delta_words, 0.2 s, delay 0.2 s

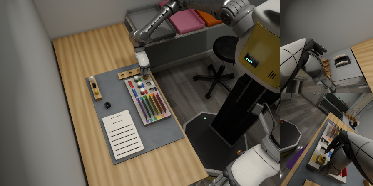R 40 1068 894, 2 100 -4, 33 -4 -94, 27, tips 14 21 134, 16 80 135, 7 47 77, -11 44 68. L 234 599 141, 0 100 0, 81 0 59, 104, tips 9 10 133, 25 -112 135, 7 -113 135, -11 -113 131. Base. Camera 1156, 0 82 57, 100 0 0

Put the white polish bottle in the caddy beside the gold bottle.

R left 8 up 18 away 64 cw 5 open 1t500500500i500500500m500500503r500500502 L right 0 B500500500
